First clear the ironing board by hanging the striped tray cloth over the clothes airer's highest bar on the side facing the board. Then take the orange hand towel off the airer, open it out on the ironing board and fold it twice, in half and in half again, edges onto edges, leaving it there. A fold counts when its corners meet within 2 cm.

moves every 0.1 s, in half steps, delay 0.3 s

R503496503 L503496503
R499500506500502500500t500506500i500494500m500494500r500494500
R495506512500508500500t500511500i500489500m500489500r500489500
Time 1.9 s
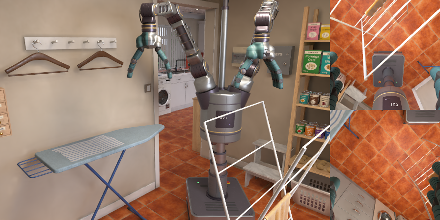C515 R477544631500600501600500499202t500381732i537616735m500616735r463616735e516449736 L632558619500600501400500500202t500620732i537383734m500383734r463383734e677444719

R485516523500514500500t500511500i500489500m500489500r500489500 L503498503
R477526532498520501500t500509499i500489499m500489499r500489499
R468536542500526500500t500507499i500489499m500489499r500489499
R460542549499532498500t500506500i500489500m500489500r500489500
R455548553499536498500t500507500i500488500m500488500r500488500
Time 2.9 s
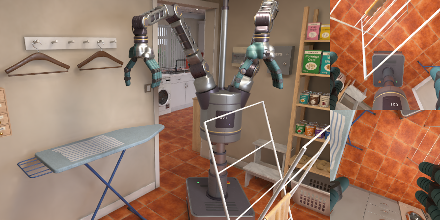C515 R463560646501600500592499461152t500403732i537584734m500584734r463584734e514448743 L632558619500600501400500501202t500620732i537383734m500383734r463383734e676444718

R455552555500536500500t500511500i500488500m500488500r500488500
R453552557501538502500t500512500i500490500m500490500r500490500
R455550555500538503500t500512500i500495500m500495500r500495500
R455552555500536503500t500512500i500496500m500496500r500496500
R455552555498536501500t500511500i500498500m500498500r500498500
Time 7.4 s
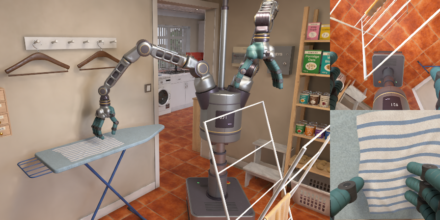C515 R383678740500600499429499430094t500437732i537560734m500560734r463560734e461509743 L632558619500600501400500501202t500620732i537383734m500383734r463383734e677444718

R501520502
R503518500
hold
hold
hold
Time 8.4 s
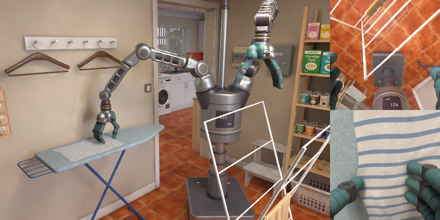C515 R383684740500600500429500430093t500437731i537558734m500558734r463558734e459514742 L632558619500600501400500501202t500620732i537383734m500383734r463383734e676444718

R496502495i500495500m500495500r500495500
R496502495t500501500i500495500m500495500r500495500
R497502497t500500499i500495500m500495500r500495500
R497502497i500495500m500495500r500495500
R497502497i500495500m500495500r500495500
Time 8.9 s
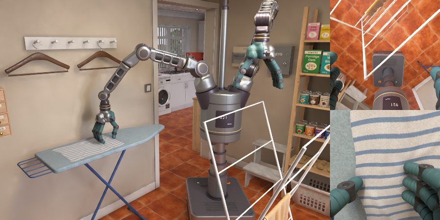C515 R382684739500600500429500430089t500434732i537552734m500552734r463552734e459515742 L632558619500600501400500501202t500620732i537383734m500383734r463383734e676444718

R497502497t500501500i500495500m500495500r500495500
R499502496i500495500m500495500r500495500
R499502496t500501500i500496500m500495500r500495500
R497502497i500496500m500495500r500495500
R497502497t500501500i500496500m500496500r500495500
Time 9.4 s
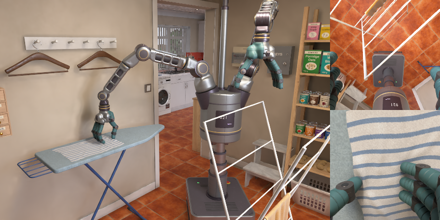C515 R381684738499600500429499430084t500433731i537545734m500545734r463545734e459516742 L632558619500600501400500501202t500620732i537383734m500383734r463383734e676444718

R497502497i500496500m500496500r500495500
R497502497i500496500m500496500r500496500
R499502496i500496500m500496500r500496500
R497502497t500501500i500496500m500496500r500496500
R497502497i500496501m500496501r500496501
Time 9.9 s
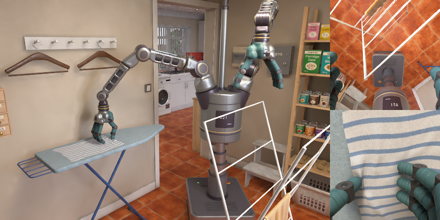C515 R379684736499600500429499430078t500432731i537538734m500538734r463538734e459517741 L632558619500600501400500501202t500620732i537383734m500383734r463383734e676444718

R497502497i500496501m500496501r500496501
R497502497i500496500m500496500r500496500
R500502497i500496500m500495500r500495500
R499502496i500496500r500495500
R497502497i500496500m500496500
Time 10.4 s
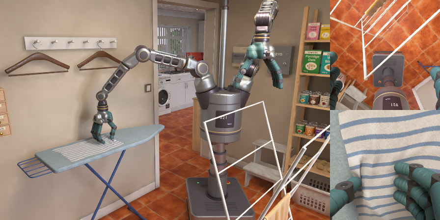C515 R378684735499600500429499430072t500431731i537532734m500532734r463531735e458518740 L632558619500600501400500501202t500620732i537383734m500383734r463383734e676444718

R497502497i500496500m500496500r500495500
R499502498i500496500m500496500r500495500
R499502498t500501501i500496501m500496501
R500502497i500496501m500496501r500496501
R499502496t500501500i500496500m500496500r500496500
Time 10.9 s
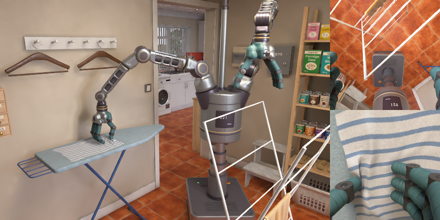C515 R377684734499600500429499430065t500431731i537525734m500525734r463524734e458519740 L632558619500600501400500501202t500620732i537383734m500383734r463383734e676444718

R497502497t500501500i500495500m500495500r500495500
R497502497i500495500m500495500r500495500
R497502497t500501500i500496500m500495500r500495500
R500502497i500496500m500495500r500495500
Ri500496500m500495500r500495500
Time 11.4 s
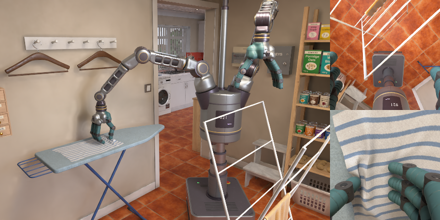C515 R376684733499600500429499430060t500430732i537518734m500518734r463518734e458520739 L632558619500600501400500501202t500620732i537383734m500383734r463383734e677444718

Rt500501500i500496500m500495500r500495500
Ri500496500m500495500r500495500
Ri500496500m500495500r500495500
Ri500496500m500495500r500495500
R504504505i500495500m500495500r500495500
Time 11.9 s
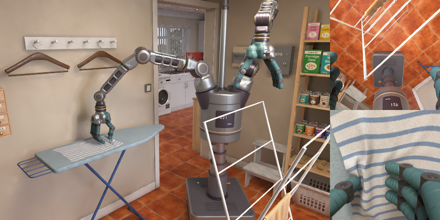C515 R375684732499600500429499430054t500429732i537511734m500511735r463511735e458521739 L632558619500600501400500501202t500620732i537383734m500383734r463383734e677444718

Ri500501500m500499500r500499500
Rt500509500i500497499m500497498r500496498
R507502505t500517499i500494497m500493497r500493497
R505490503t500523498i500491496m500491496r500490496
R500476500t500521498i500491497m500491497r500491497
R500458500t500516498i500493498m500494498
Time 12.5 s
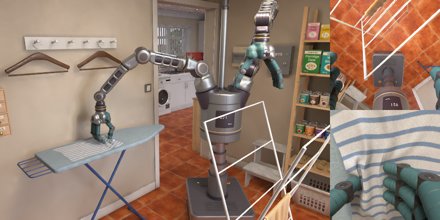C515 R375684732499600500429499430046t500432732i537507734m500506734r463505734e458521739 L632558619500600501400500501202t500620732i537383734m500383734r463383734e677444718

R502444499t500511498
R498432494t500509499
R495430491t500496503i500509505m500509505r500510504
R496452493t500499503i500509505r500510504
Rt500500502m500507503
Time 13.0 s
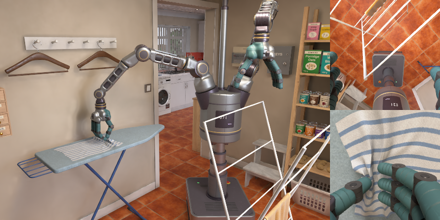C515 R375676731499600499429498430009t500458729i537496730m500496730r463495730e460513739 L632557619500600501400500501202t500620732i537383734m500383734r463383734e677444718

Rt500503501i500506501m500507501r500507501
Rt500504500i500505500m500505500
Rt500504500
Rt500505500
Rt500505500
